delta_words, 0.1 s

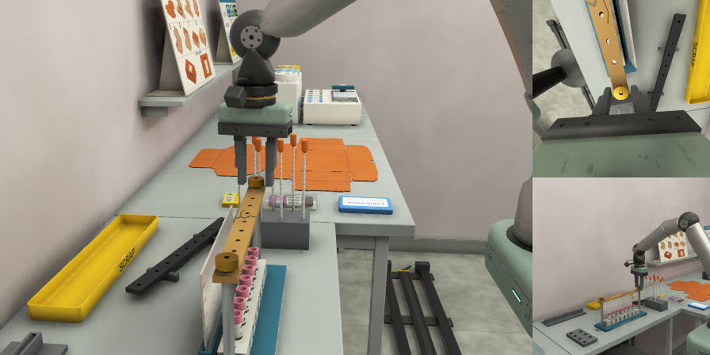R -17 266 852, 0 100 0, -97 0 23, 35. Camera 442, 0 30 95, 100 0 0

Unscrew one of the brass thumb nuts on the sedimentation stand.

R right 0 cw 26
